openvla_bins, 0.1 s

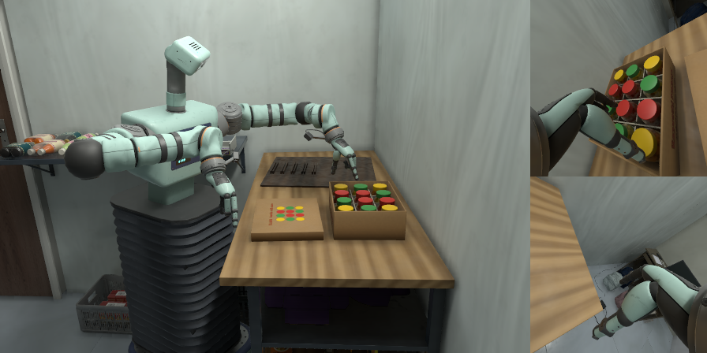R -91 101 1041, 4 95 30, 41 26 -87, 57, tips 12 -8 104, 13 86 105, 5 37 62. L 255 -7 1336, 6 95 30, -66 -19 73, 57, tips 13 8 104, 13 -86 105, 5 -37 62. Base. Camera 546, -4 -95 -31

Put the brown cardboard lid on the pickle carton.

136 123 145 128 118 124 179 128 128 128 128 128 128 128 128 128 113 126 135 128 127 127 180 128 128 128 128 128 128 128 128 128 128 128 128
